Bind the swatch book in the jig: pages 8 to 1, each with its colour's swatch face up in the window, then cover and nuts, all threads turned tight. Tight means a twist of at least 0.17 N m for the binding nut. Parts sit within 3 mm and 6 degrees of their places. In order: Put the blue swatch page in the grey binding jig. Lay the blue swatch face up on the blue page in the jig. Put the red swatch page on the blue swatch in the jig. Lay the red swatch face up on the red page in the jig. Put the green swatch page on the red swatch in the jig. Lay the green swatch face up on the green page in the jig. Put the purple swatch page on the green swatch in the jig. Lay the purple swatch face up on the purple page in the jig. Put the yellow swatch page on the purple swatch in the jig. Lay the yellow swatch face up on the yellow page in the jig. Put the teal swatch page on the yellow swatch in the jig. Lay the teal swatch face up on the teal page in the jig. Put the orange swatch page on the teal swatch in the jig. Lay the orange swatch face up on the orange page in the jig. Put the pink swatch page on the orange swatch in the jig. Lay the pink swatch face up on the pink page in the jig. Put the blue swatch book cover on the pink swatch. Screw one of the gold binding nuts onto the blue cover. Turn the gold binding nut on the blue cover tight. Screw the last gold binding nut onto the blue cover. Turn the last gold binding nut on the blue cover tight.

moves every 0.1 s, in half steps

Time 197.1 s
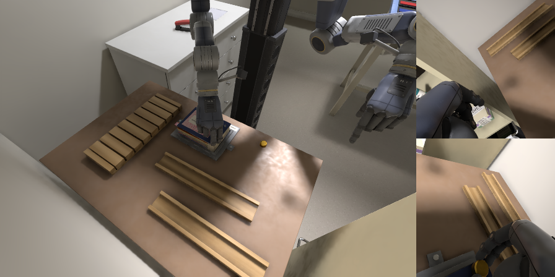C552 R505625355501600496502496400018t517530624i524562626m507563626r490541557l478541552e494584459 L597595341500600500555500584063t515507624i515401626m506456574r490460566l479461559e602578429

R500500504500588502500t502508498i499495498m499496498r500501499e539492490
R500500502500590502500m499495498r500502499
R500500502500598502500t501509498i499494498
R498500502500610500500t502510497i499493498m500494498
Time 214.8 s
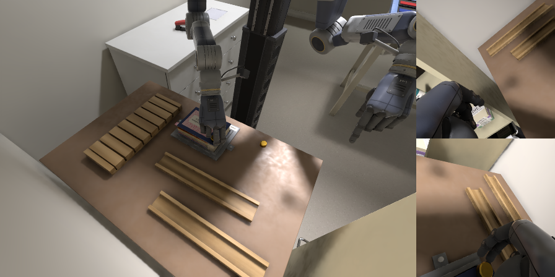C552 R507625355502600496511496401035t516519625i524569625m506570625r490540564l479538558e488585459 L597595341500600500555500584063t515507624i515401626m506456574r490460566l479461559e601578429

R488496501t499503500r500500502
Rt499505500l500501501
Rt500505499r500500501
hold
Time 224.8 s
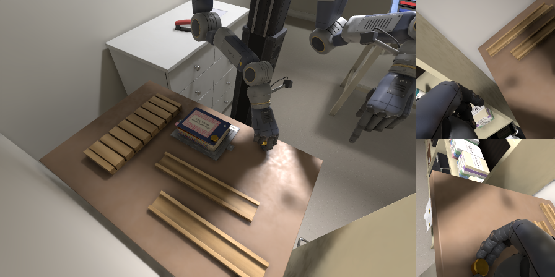C552 R549638360500600500529500404018t515531624i524564625m507563625r490541557l478541552e496581449 L597595341500600500555500584063t515507624i515401626m506456574r490460566l479461559e601578429

R494458504500494500500l500501499
R479458509502476504500
R463464514506454506500r500501499
R449462519511432509500t501510497i499494498m499496498
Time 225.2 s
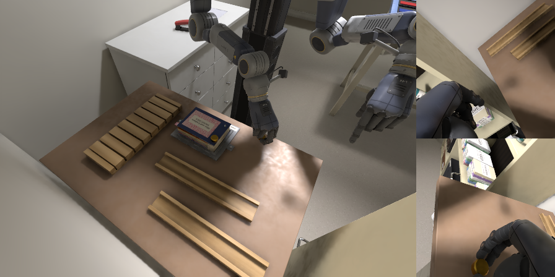C552 R544630361498600502546503411018t515531624i524564625m507563625r490542556l478542551e493581450 L597595341500600500555500584063t515507624i515401626m506456574r490460566l479461559e601578429

R441458524515416511500
R437458522513406509500
R435464518508402504500m500496499
R435472512504402494500
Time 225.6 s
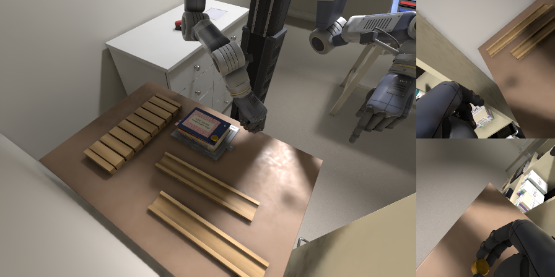C552 R531622365488599505591513460017t515531624i524564625m506562624r490543556l478542551e486578442 L597595341500600500555500584063t515507624i515401626m506456574r490460566l479461559e601578429

R436480506501404484500
R444488501499416482500
R452494501499430484500e475454443
R466502504500448492500e481462455
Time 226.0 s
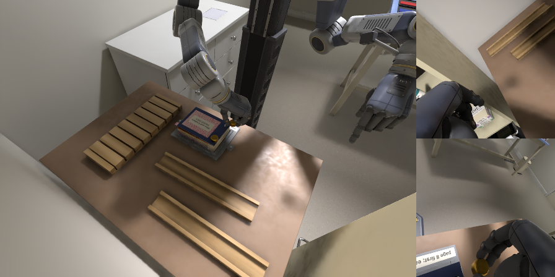C552 R519619365499600500597501522017t515531624i524564625m506562625r490543556l478542551e480569430 L597595341500600500555500584063t515507624i515401626m506456574r490460566l479461559e601578429

R476506505500468498500
R488506505502484500500
hold
hold
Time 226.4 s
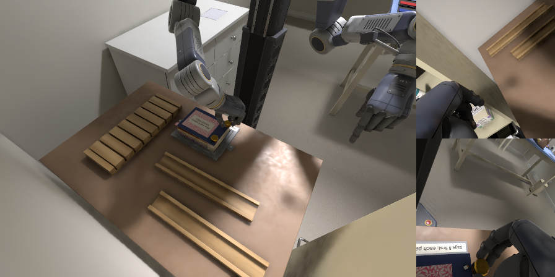C552 R516620366500600500593500537017t515531624i524564625m506562625r490543556l478542551e479566426 L597595341500600500555500584063t515507624i515401626m506456574r490460566l479461559e601578429

hold
R496504508504500500500
R493510514508500498500
R493512514508500498500
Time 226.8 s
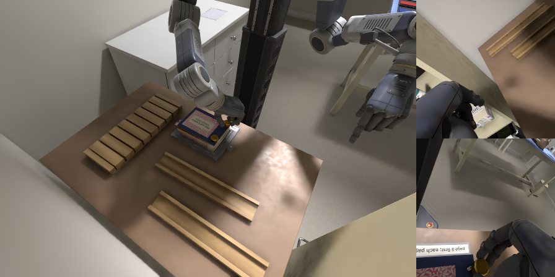C552 R515622367501600503593498537017t515531624i524564625m506562625r490543556l478542551e479566426 L597595341500600500555500584063t515507624i515401626m506456574r490460566l479461559e601578429

R495510510508500500500
R496508506
R498508504
R500510504
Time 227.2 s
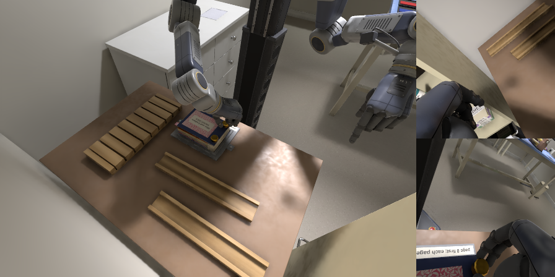C552 R514624368501600507593496537017t515531624i524564625m506562625r490543556l478542551e480565425 L597595341500600500555500584063t515507624i515401626m506456574r490460566l479461559e601578429

R500508504
hold
hold
R498502502498544500500
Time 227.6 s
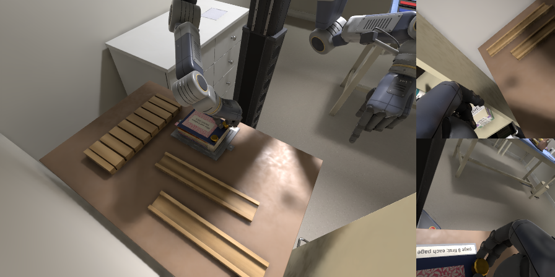C552 R514625368501600507593496537017t515531624i524564625m506562625r490543556l478542551e480565425 L597595341500600500555500584063t515507624i515401626m506456574r490460566l479461559e601578429

R498502502498590500500
R496500506500610498500
R496500506500616498500
R496502504500616500500
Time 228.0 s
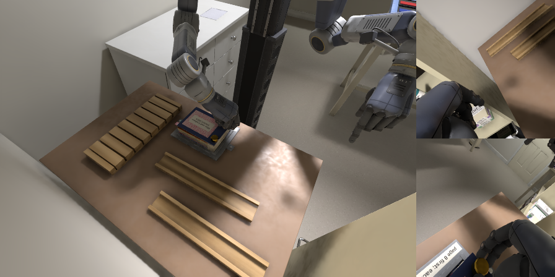C552 R514625369506600504593496463016t515532624i524564625m506562625r490543556l478542551e479580449 L596595342500600500555500584063t515507624i515401626m506456574r490460566l479461559e601578429

R498502504500614500500
R498500504500606498500e538524592
R498500504498596498500e538514572
R498500504498588500500e531508552
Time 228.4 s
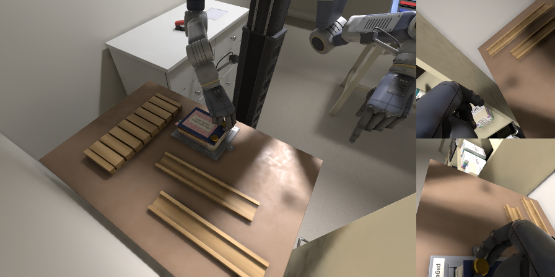C552 R514625369508600499539496408016t515531624i524564625m506561625r490543556l478542551e487586468 L597595342500600500555500584063t515507624i515401626m506456574r490460566l479461559e601578429

R498500504500586502500
R498500502500586502500e521500513
R498500502498586500500e532498498
R500500502498594500500
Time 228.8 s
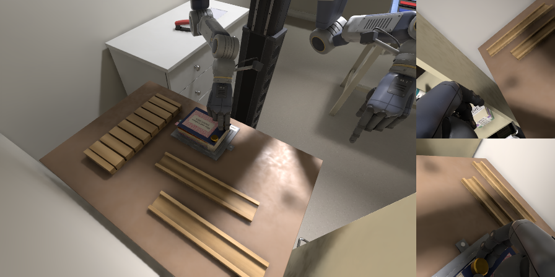C552 R514625369505600495476496403016t515531624i524564625m506561625r490543556l478542551e492586472 L597595342500600500555500584063t515507624i515401626m506456574r490460566l479461559e601578429

R500502502500602500500
R498502502500608500500
R498500500500610500500t502508498i499495499m500498499e576470425
R500498498504572506500t501503500i500498500m500499500
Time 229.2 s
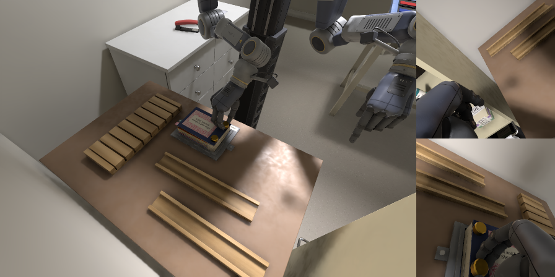C552 R514625370500600492414496449017t513530624i524563625m506561624r490543556l478542551e504583460 L597595342500600500555500584063t515507624i515401626m506456574r490460566l479461559e601578429

R502496496510520507500t501500500i500502500m500501500
R498496496510462505500t501499500i500503500m500502500
R496498500504414502500t502498500i500504500m500503500
R496500504500392500500i500502500
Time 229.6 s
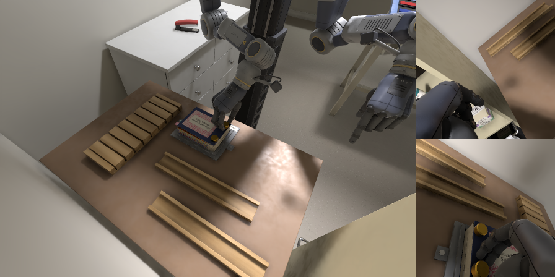C552 R514625369497600497427496431023t514527624i524566625m506563625r490543556l478542551e502584461 L597595341500600500555500584063t515507624i515401626m506456574r490460566l479461559e601578429

R498500504500388500500i500501500m500502500
R500498502500396500500t500500499e449512545
R500498500498408500500m500501500
R500500502498414500500t500499500i500501500m500502500r500497503l500500503e471502510
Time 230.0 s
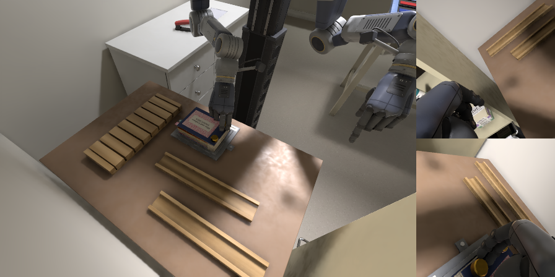C552 R514625369499600496496496400024t514527623i524567625m506565625r490543556l478542551e492587471 L597595341500600500555500584063t515507624i515401626m506456574r490460566l479461559e601578429

R500498502500416500500m500503500r500498506l500499504e471498492
R496498502500418498500t500499501r500499505l501498506e474496475
R498498502500414498500i500501500r500500503l500499503
R498500502500406500500t501499500r500500502l500500502
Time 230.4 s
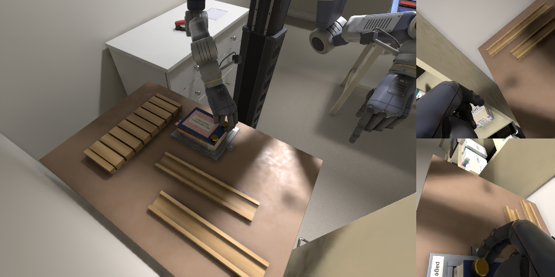C552 R514625369502600496556496417027t514526624i524568625m506568625r490540562l478540557e486586467 L597595341500600500555500584063t515507624i515401626m506456574r490460566l479461559e601578429

R500500500500400500500r500500502l500500502
R498498500500392498500r500500502
R498498500500386500500t500503500i500498500m500497500r500500503l501499502
R498498502500384500500i500496500m500496500
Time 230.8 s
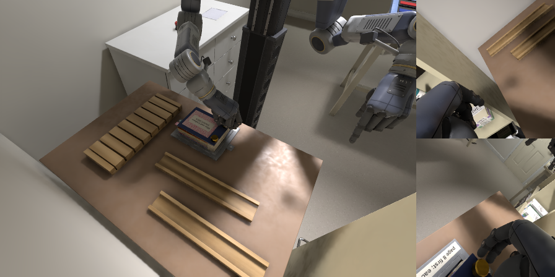C552 R514625369504600498599496483027t515526624i524568625m506568625r490540564l478540559e481579446 L597595341500600500555500584063t515507624i515401626m506456574r490460566l479461559e601578429

R498498502502388500500t500504500m500496500
R498496502502428500500t499503500i500496500m500496500
R498496504500474500500t499503500i500496500m500501500
Rt500499500i499500500m501500500
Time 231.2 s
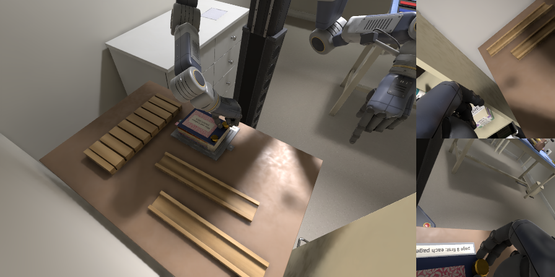C552 R514625369504600501593496537020t515529624i524564625m506564625r490540566l479539559e480569430 L597595341500600500555500584063t515507624i515401626m506456574r490460566l479461559e601578429

Rt500504499i499499499m500498499
R498500502500500500500t501507498i499498499m500496499r500500497l500500497
Rt500505499m500497499
R500498502500522500500t500505499i500497500m500496499r500500497l501500497
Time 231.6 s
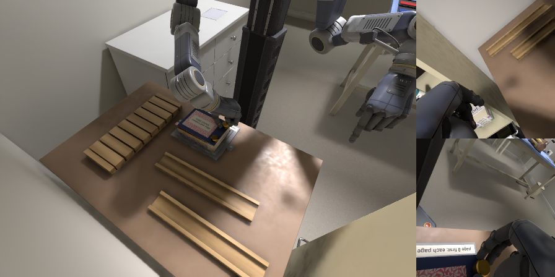C552 R514625369504600501593496537019t515531624i523564625m506565625r490540563l479539557e480568429 L597595341500600500555500584063t515507624i515401626m506456574r490460566l479461559e601578429

R500500502500568500500r500500497l501501498
R500500504498604500500t500506499i500496499m500495499l501501498
R498498506498616500500t501507498i499495498r500500497l500500498
R498498504500616498500t501508498m500495498l500500498
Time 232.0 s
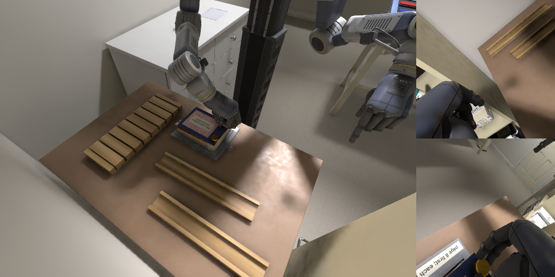C552 R514625369503600498596496471018t514531624i524563625m506564626r490540560l479540555e481581450 L597595341500600500555500584063t515507624i515401626m506456574r490460566l479461559e601578429

R500498502500614498500t502509498i499495499m500494498r500501497l500500498
R502498502500608500500i499494499l500501498e535522588
R502498502498596500500r500501498l500501498e536512566
R500498502498588500500r500501498
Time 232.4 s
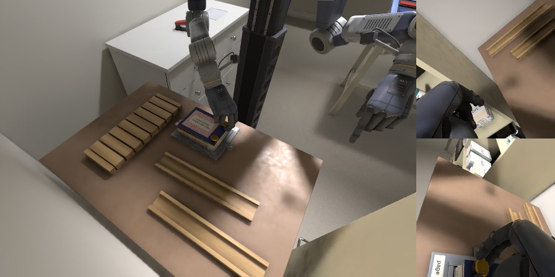C552 R514625369502600496546496411017t514531624i524563625m506563625r490541557l479541552e488586469 L597595341500600500555500584063t515507624i515401626m506456574r490460566l479461559e601578429

R498498502500584500500t502510497l500501499e522502525
R498498502500584500500e529500508
R500498502500586500500t502510497r499502499
R500498500500590500500e537494476
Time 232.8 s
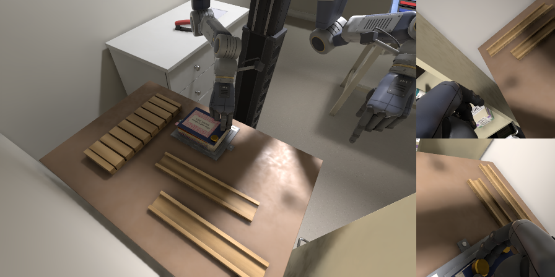C552 R514625369499600496484496401017t515531624i524563625m506563625r490542556l478542551e493586471 L597595341500600500555500584063t515507624i515401626m506456574r490460566l479461559e601578429

R498498500498596500500
R500498500500604500500
R498498500500612500500
R498498500500594502500t501506499i499498499m500498499
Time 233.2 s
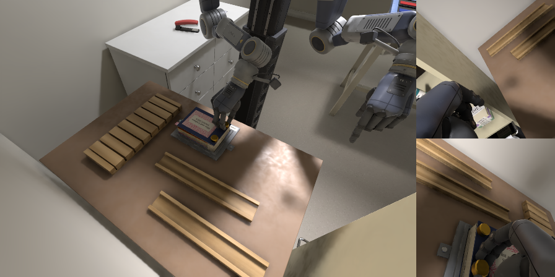C552 R514625369497600497419496441017t515530624i524562625m506562625r490543556l478542551e506582459 L597595342500600500555500584063t515507624i515401626m506456574r490460566l479461559e601578429

R498496500500546502500t500501500i500501500m500499500
R496498502500490500500t501499500i500502500m500501500
R496498502500434500500t501498500i500503500m500503500
R496500504502400500500t501497500i500504500m500504500
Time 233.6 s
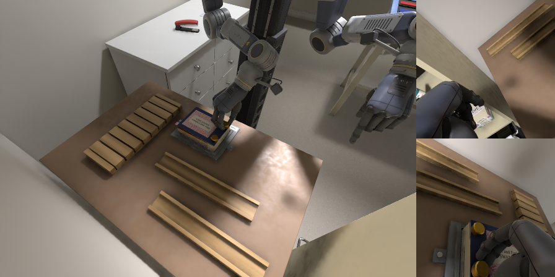C552 R514625369497600497421495439022t515527625i524564625m506564625r490543556l478542551e505582460 L597595341500600500555500584063t515507624i515401626m506456574r490460566l479461559e601578429

R498500504502388500500
R498500502500392500500m500502500
R500498502498402500500i500502500m500502500r500498504l500498504e454510537
R500498502498412500500l500499503
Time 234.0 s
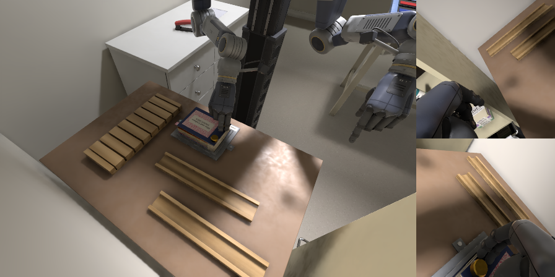C552 R514625369499600496488496401027t515525624i524567625m506567625r490543557l478541552e493586471 L597595341500600500555500584063t515507624i515401626m506456574r490460566l479461559e601578429

R500500502498416500500r500498507l501498505e472502502
R500500502500416498500r500500504l501500503e471498484
R496500502500414498500r500500504l500500503e472496466
R498500502500410498500l500500502
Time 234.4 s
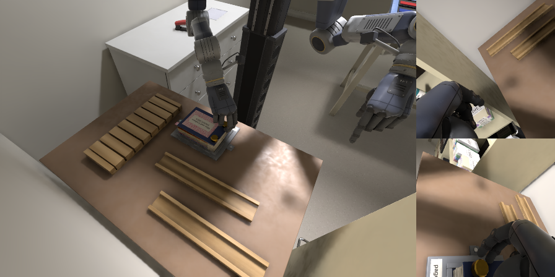C552 R514625369502600496549496413028t515525624i524568625m506568625r490541563l478540557e487586468 L597595341500600500555500584063t515507624i515401626m506456574r490460566l479461559e601578429

R498500502500404500500r500500502
R498500502500396500500r500500502l501500501
R498500502500388500500l501500501
R498500502502384500500t499505500i500495500m500495500r500499501l501499501
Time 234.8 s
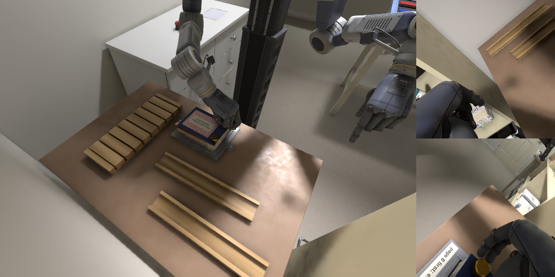C552 R514625369503600498596496472028t516525624i524569625m506568625r490541565l479540559e482581450 L597595341500600500555500584063t515507624i515401626m506456574r490460566l479461559e601578429

R498500502502382500500t499505500
R498498502502404500500t499505500i500495500m500495500
R500496502502452500500t499504500i500499500m500499500
R500498504500486500500t500501500
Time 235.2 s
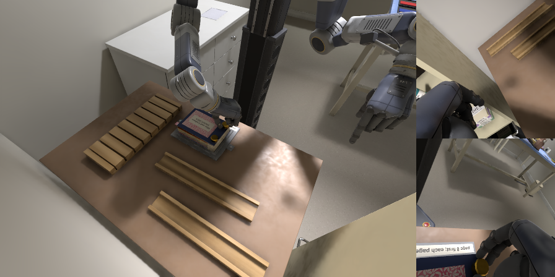C552 R514625369504600501593496536020t515530625i524565626m506564626r490540566l479539559e480569430 L597595341500600500555500584063t515507624i515401626m506456574r490460566l479461559e601578429

R498498506t500504499i499496499m500497499
Rt500508497i499494498m500495498r500500498l500501498
Rt501510497m500494498r500500497l501500497
Rt501507498i499496499m500495498r500500497l501500497
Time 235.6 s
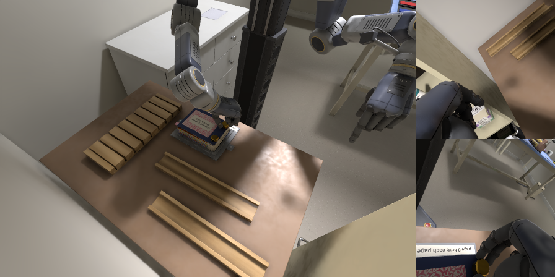C552 R514625369504600501593496537018t515531624i524564625m507563626r490540564l479539557e480569430 L597595341500600500555500584063t515507624i515401626m506456574r490460566l479461559e601578429

R498498502500522500500r500500497l501500497
R498498502500570500500i499496499r500500497
R500498504500604500500t501507498r500500497l500500498
R498498506498616500500t501508498i499495499r500500497l500500498
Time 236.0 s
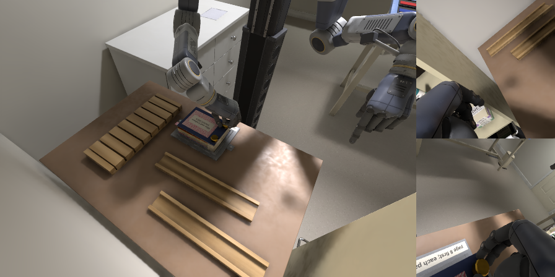C552 R514625369504600500600496493018t515531624i524564625m507563625r490540561l479539554e480578443 L597595341500600500555500584063t515507624i515401626m506456574r490460566l479461559e601578429

R500498504498616500500t502509498m499495498l500501498
R500498502500614498500t502510497i499494498r500501498l500501498
R502498502500608498500m500494497r500501498e533520586
R502498502498596500500m500495498l500501499e534510566
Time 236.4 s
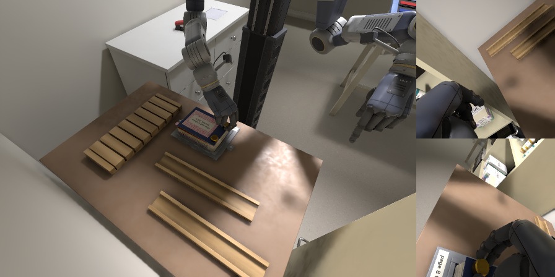C552 R514625369503600497560496420017t515531624i524564625m506563625r490541558l479540552e487586466 L597595341500600500555500584063t515507624i515401626m506456574r490460566l479461559e602578429

R500496502498586500500
R500498502500584500500i499495499r500501499l500501499e522502525
R500498502500584500500e529500508
R500496502498586500500
